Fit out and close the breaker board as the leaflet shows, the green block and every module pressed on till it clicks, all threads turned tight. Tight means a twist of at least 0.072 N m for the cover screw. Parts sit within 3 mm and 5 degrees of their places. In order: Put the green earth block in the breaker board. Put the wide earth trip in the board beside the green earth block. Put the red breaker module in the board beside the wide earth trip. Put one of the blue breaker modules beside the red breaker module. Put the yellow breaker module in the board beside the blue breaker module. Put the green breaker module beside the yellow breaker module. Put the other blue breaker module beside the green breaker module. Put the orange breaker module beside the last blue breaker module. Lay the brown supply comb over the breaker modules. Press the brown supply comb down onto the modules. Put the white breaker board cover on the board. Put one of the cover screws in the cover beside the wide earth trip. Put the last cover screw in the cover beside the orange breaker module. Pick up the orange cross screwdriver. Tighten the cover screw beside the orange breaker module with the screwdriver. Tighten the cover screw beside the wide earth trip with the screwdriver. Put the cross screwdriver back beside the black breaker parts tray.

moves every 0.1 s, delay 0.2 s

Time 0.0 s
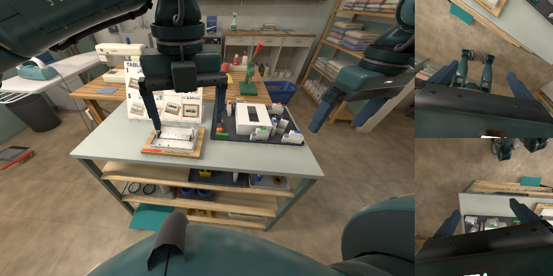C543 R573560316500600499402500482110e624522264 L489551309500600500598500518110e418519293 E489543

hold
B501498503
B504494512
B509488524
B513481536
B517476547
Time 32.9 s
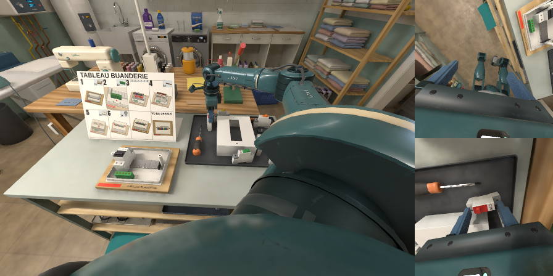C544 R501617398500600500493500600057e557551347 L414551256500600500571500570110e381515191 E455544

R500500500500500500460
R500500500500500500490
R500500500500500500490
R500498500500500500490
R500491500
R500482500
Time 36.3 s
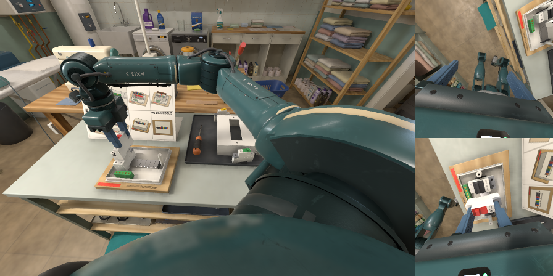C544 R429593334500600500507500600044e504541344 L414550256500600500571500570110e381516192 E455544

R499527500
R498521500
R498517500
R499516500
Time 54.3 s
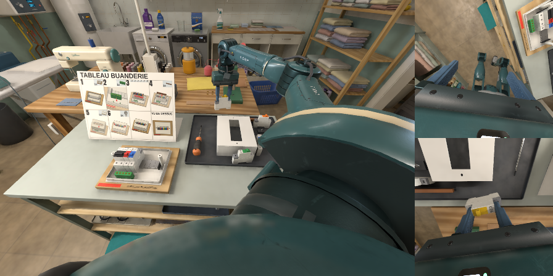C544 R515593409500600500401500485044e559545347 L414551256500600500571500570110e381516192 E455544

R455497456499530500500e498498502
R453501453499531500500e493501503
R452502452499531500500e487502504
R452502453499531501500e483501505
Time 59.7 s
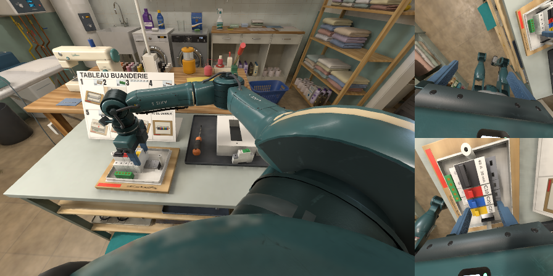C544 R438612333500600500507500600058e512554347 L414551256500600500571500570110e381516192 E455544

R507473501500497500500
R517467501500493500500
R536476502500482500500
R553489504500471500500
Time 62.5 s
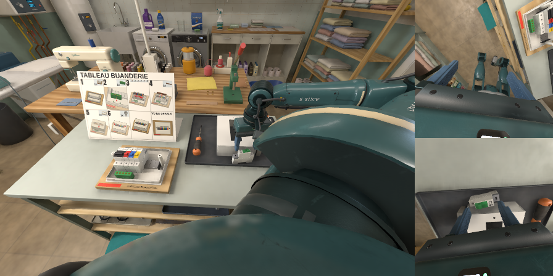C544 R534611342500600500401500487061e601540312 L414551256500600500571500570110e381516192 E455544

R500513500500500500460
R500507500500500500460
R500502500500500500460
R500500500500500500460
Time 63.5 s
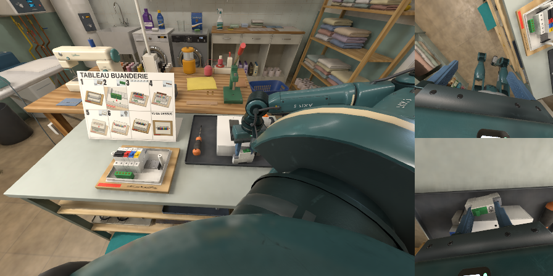C544 R534617342500600500401500486044e601540314 L414551256500600500571500570110e381516191 E455544

R500462500e504504493
R499456500e503506495
R495456499500501500500
R481464497500510500500
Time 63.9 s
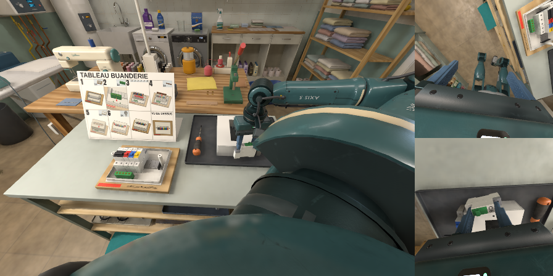C544 R534603342500600500401500487044e602541311 L414551256500600500571500570110e381516192 E455544

R465474496500520500500
R450487495499528500500
R441497494499533500500
R437501493499535500500
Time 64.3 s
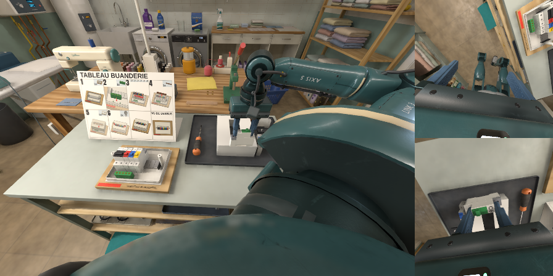C544 R523589341500600501400500507044e593542324 L414550256500600500571500570110e381516192 E455544

R436501494500535500500e439506545
R436501494500534500500e437504537
R437501493500534501500e436502529
R437501494500536501500
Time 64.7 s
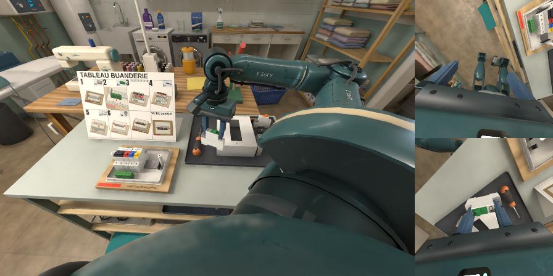C544 R496590338501600500416501555044e567546344 L414551256500600500572500570110e381516191 E455544

R438501494500537500500
R437501494500537500500
R438501494500536501500
R444501495501533501500
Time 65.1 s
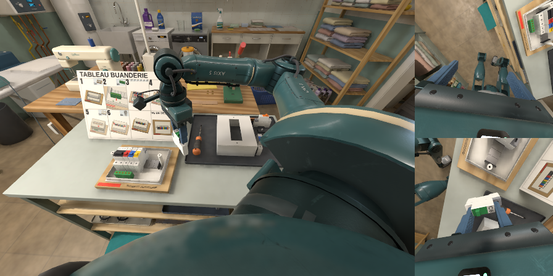C544 R469589335501600500455501589044e538546351 L414550256500600500571500570110e381516192 E455544

R453501496501527501500
R465500498500520501500
R478500500500513501500
R490500501500507500500
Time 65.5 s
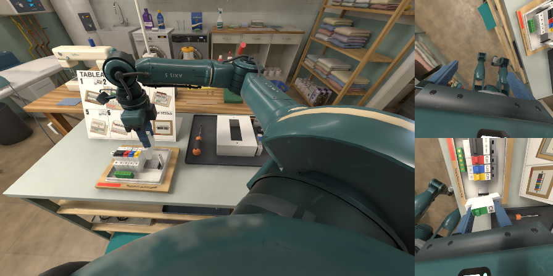C544 R446590332500600500498500600044e518546349 L414550256500600500571500570110e381516192 E455544

R497500501
hold
hold
R501508501
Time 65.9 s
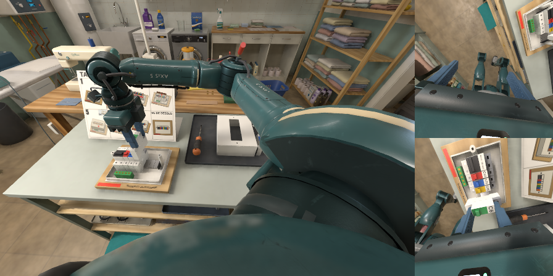C544 R442590332500600500507500600044e515545348 L414550256500600500571500570110e381516192 E455544

R501517502500499501500
R500526501
R500530501
R499527500
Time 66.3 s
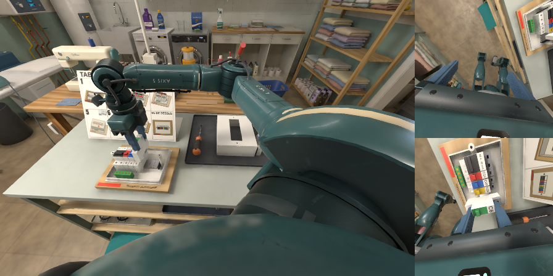C544 R442596333500600500506500600044e516549348 L414550256500600500571500570110e381516192 E455544

R498520501
R498516500
R499515500
R500514500
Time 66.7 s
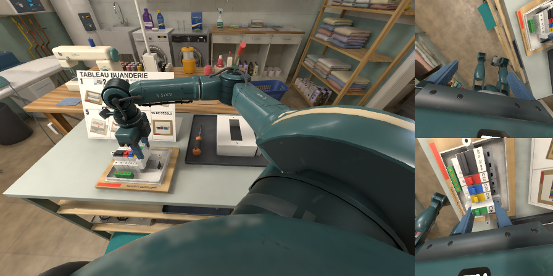C544 R442606333500600500506500600044e516553348 L414550256500600500571500570110e381516192 E455544

R500514500
R500513500500500500500
R500515500
R500514501
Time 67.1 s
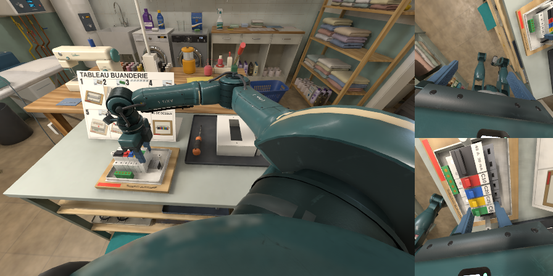C544 R442611333499600500506500600044e516555348 L414550256500600500571500570110e381516192 E455544

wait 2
R501508501
R501505501
R501501501
R501498501
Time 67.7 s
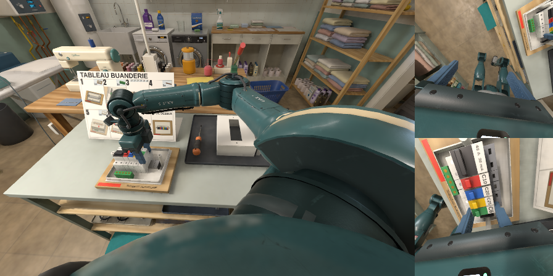C544 R441611333499600500506500600044e516556348 L414550256500600500571500570110e381516192 E455544

hold
hold
hold
hold
hold
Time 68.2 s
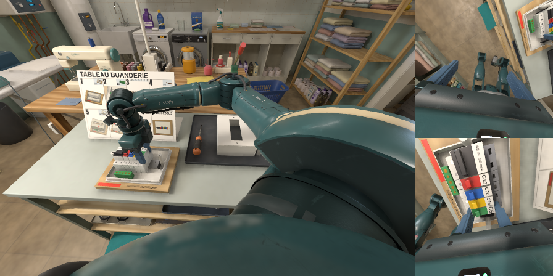C544 R442611333499600500506500600044e517555348 L414550256500600500571500570110e381516192 E455544

hold
hold
R501499501
R501500501500500499514
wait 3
R500499499
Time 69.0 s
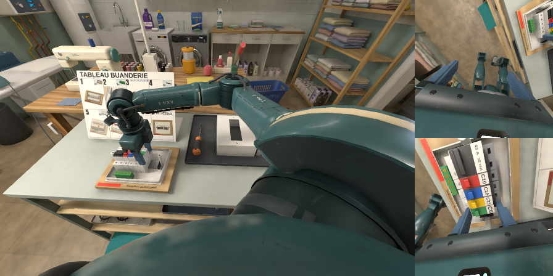C544 R442611333500600500506500600058e516555348 L414550256500600500571500570110e381516192 E455544

R500492500
R501483500
R508472501
R519467503
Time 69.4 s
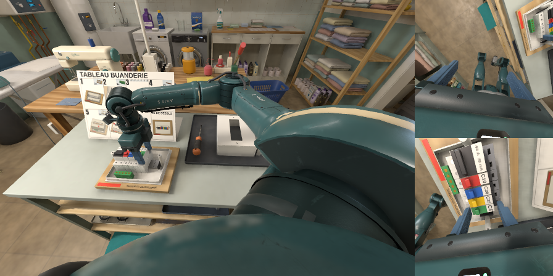C544 R442608333500600500506500600058e516554348 L414550256500600500571500570110e381516192 E455544

R539477508500501500500e537486507
R556491512
R564498514500501500500
R565500514500501500500
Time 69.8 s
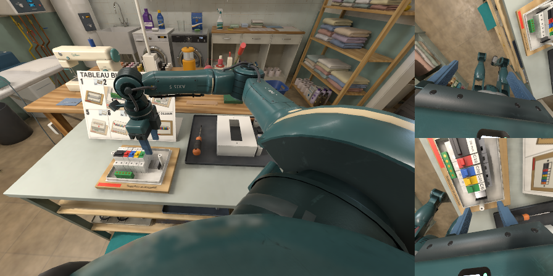C544 R457599336500600500507500600058e532549351 L414551256500600500572500570110e381516192 E455544

R566501513
R566501513500501499503
R567501514
R566501514499501500500
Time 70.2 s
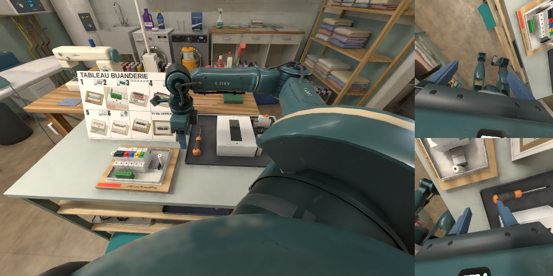C544 R486598342499600501509499600061e562548346 L414551256500600500571500570110e381516192 E455544

R566501514499501500500
R566500514500501499500
R565500514500501499500
R565501514500502500500e542492452
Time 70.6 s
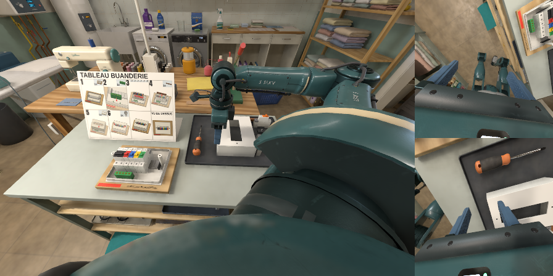C544 R514599348499600500510500599061e588544329 L414551256500600500571500570110e381516191 E455544

R565501515
R564502514
R556508512501501499500
R543515509
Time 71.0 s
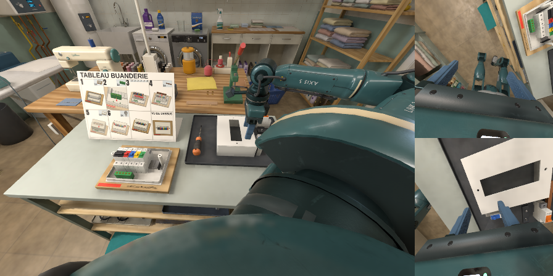C544 R542599355499600500512500599061e603540309 L414551256500600500571500570110e381516192 E455544

R525518506
R510518503
R501511501
R499504500
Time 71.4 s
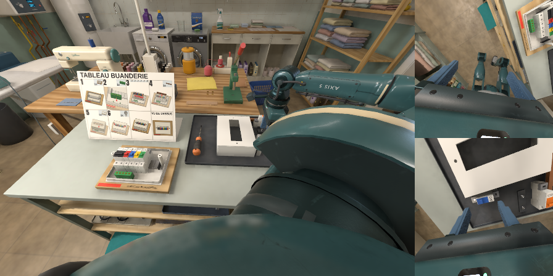C544 R555606357500600500513500599061e606538302 L414551256500600500571500570110e381516192 E455544

hold
R500500500
hold
R500504502500499500500
R499510502500498500500
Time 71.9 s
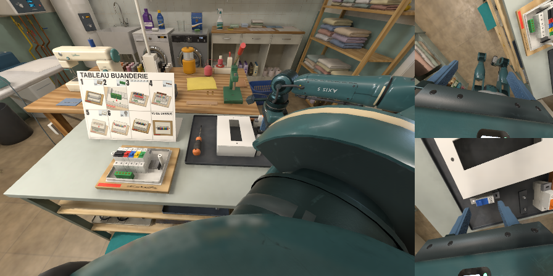C544 R555607357500600500513500599061e606538303 L414551256500600500571500570110e381516192 E455544

R499517502e498505505
R500520502500499500500
R500518501
R500513500500500500460
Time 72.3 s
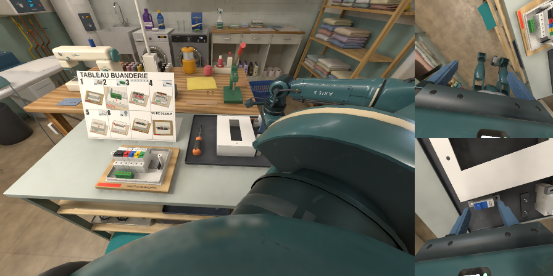C544 R555613358500600500510500599061e605539305 L414550256500600500571500570110e381516192 E455544

R500507500500500500460
R500502500500500500460
R500500500500500500460
R500500500500500500490
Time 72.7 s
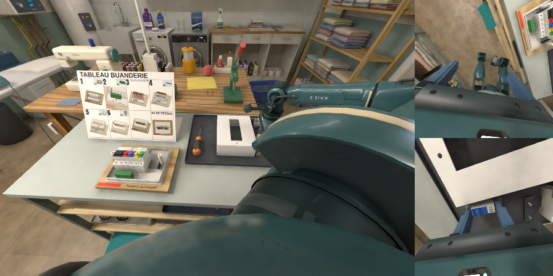C544 R554617358500600500510500600044e605539306 L414550256500600500571500570110e381516192 E455544

R500500500500500500490
R500499500500500500490
R500492500
R500482500
R500470500
R500460500
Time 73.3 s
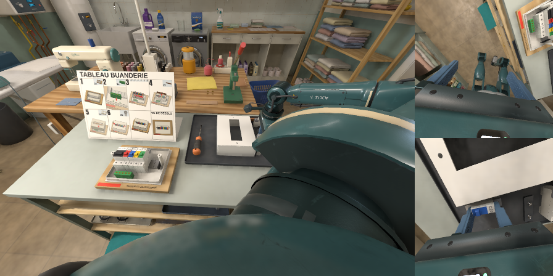C544 R555614358500600500510500600044e605538305 L414550256500600500571500570110e381516192 E455544

R498455499e503502494
R494455498e500505501
R479464495
R461477491499499500500
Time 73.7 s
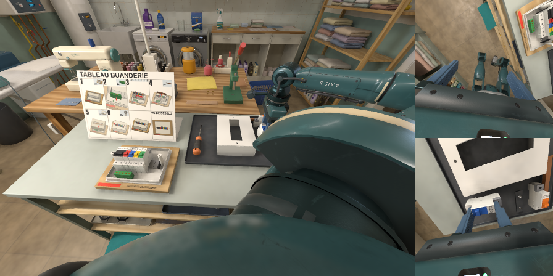C544 R554597358500600501510499599044e606539303 L414550256500600500571500570110e381516192 E455544

R446490487
R438497485
R437500485
R437501485500499500500
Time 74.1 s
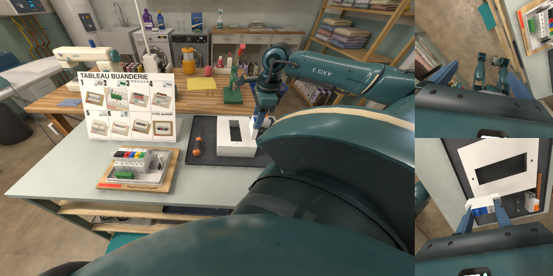C544 R536589354500600500509500600044e599541317 L414551256500600500571500570110e381516192 E455544

R436501485
R436501485 L500500500
R436501485
R436500485500499501500
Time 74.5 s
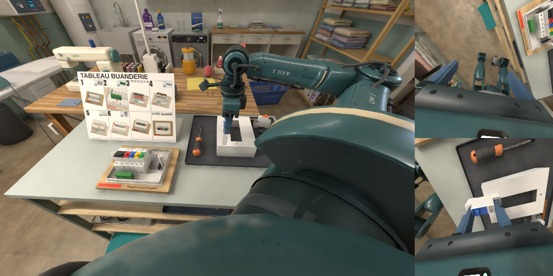C544 R508590347500600500508500600044e579545337 L414551256500600500571500570110e381516191 E455544

R436500485e436504527
R437500485e436501520
R437500485
R438501485500499500500
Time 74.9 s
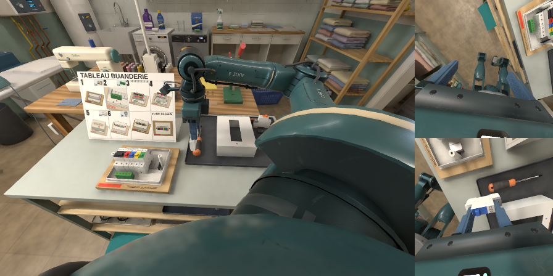C544 R481589341500600500508500600044e551547349 L414550256500600500571500570110e381516192 E455544

R443501486
R452501489
R465500492
R478500495
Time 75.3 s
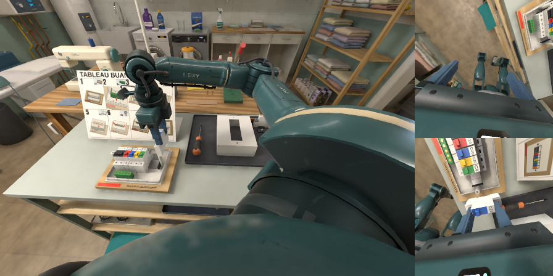C544 R455590334501600500507500600044e526547350 L415550256500600500571500570110e381516192 E455544

R489500499
hold
hold
hold
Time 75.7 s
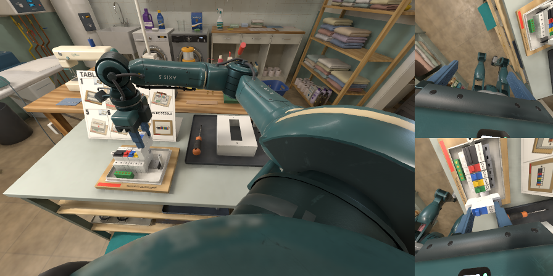C544 R447590332500600500507500600044e519547349 L415550256500600500571500570110e381516192 E455544

R501507500
R502516500500499501500
R502526500
R500531500
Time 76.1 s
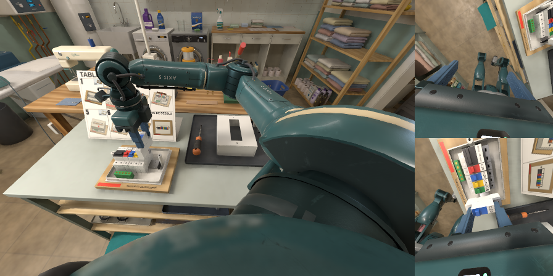C544 R447592332500600500507500600044e520549349 L415550256500600500571500570110e381516192 E455544

R499527500
R498521500
R498516500
R499515500
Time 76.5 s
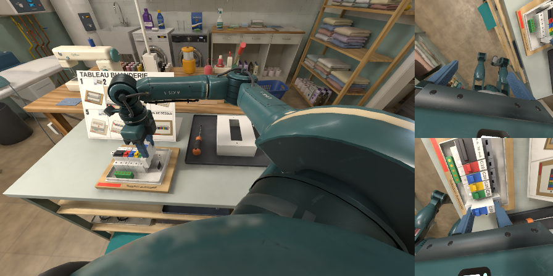C544 R447604332499600500506500600044e521554349 L415550256500600500571500570110e381516192 E455544

R500514500
R500514500
R500513500
R500515500
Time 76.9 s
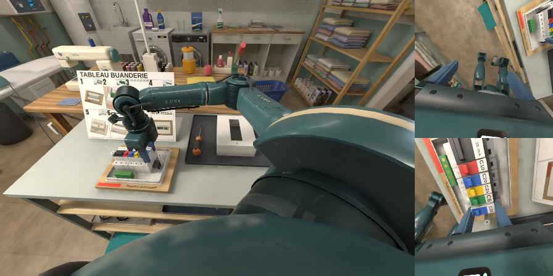C544 R446610332499600500506500600044e521557349 L414550256500600500571500570110e381516192 E455544

R500513500
hold
hold
R501508500
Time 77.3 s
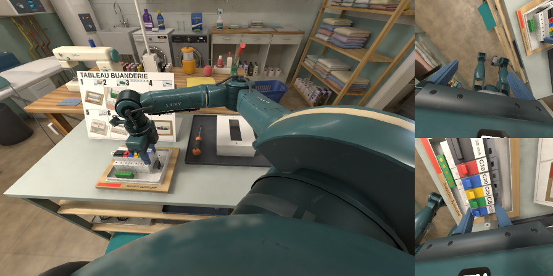C544 R446611333498600501506500600044e521557349 L414550256500600500571500570110e381516192 E455544

R501504500
R501501500
R501498500
hold
hold
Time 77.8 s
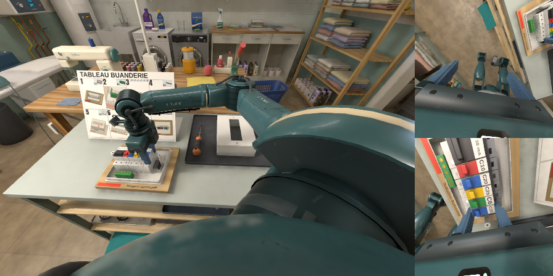C544 R446611332498600500506500600044e521557348 L415550256500600500571500570110e381516191 E455544

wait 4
R501499500
hold
R501500500500500499515
R501500500500500499514
hold
hold
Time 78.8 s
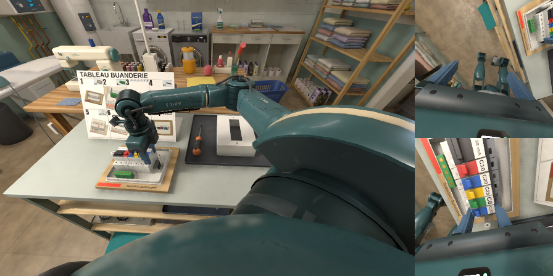C544 R446611332499600500506500600052e521557348 L415550256500600500571500570110e381516192 E455544

hold
hold
R500496500
R500488500
R504477502500499500500
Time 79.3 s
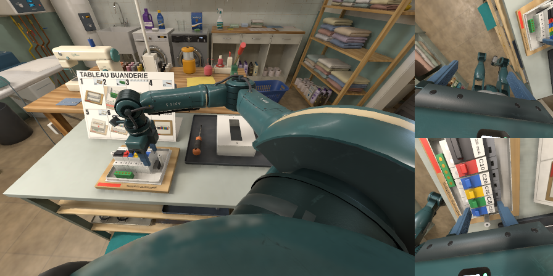C544 R447611332499600500506500600058e521557348 L415550256500600500571500570110e381516192 E455544

R511468506499497499500
R526471514500491499500
R545483523500483500500
R559494530500478500500
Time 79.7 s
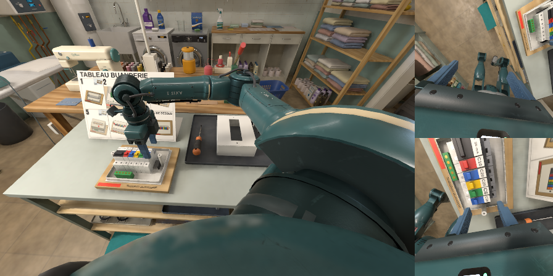C544 R452599335500600500500500600058e526552350 L415550256500600500571500570110e381516192 E455544

R565499534500476500500
R567501535500476500500e570492488
R568501535500475500500e566490482
R567500535500475500500e561491477
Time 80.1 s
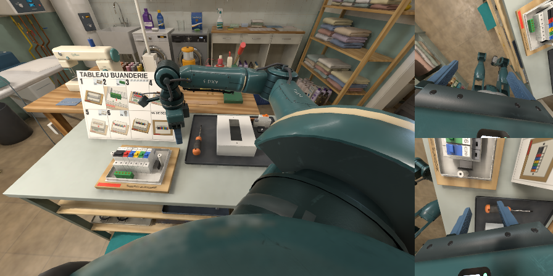C544 R479598349499600500466500594058e555550348 L415550256500600500572500570110e381516192 E455544

R567500535501475499500e553491475
R567500536501475499500
R567500536501475500500
R566500535500476500500
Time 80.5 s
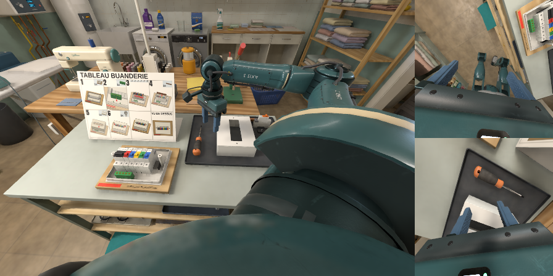C544 R508598365500600500434500575058e579546337 L414551256500600500571500570110e381516192 E455544

R564500534501476500500
R561500532501476499500
R561500532501477499500
R560500532501478500500
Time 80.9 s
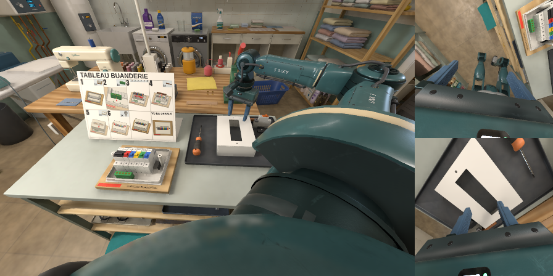C544 R536598379499600500412500548058e591543327 L414551256500600500571500570110e381516192 E455544

R559501531501478500500
R554505529501479499500
R545512524501483499500
R530518517501488499500
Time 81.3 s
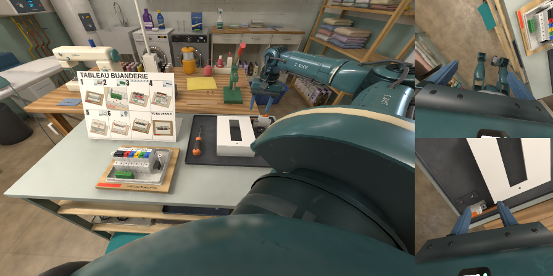C544 R561599392499600500402499518058e593541324 L414551256500600500571500570110e381516192 E455544

R514519509
R503515503
R499508500
hold
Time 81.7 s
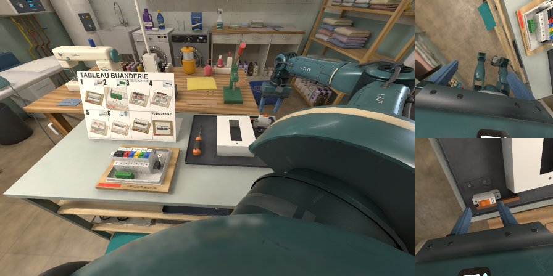C544 R570606397500600500400500507058e592542325 L414551256500600500571500570110e381516191 E455544

hold
hold
R498504502500499500500
R496509504500498500500
R495517504500498500500
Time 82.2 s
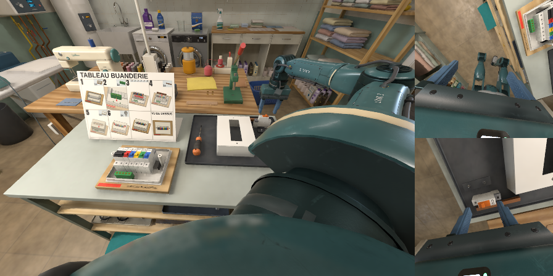C544 R569608397500600500400500507058e592542325 L414551256500600500571500570110e381516192 E455544

R497521503
R499519502500499500500
R500514500500499500460
R499507500500500500460
